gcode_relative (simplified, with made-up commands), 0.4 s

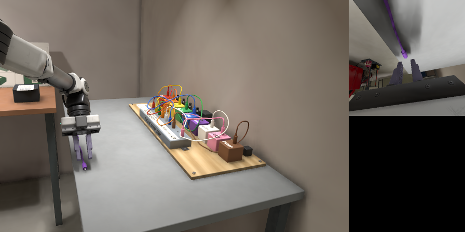R 609 -77 42, 25 -59 -77, 92 38 0, 22. Base. Camera 839 -816 443, 4 94 -33, 100 -2 6

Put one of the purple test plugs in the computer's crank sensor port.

G91 G1 X0.3 Y-0.3 Z-21.8
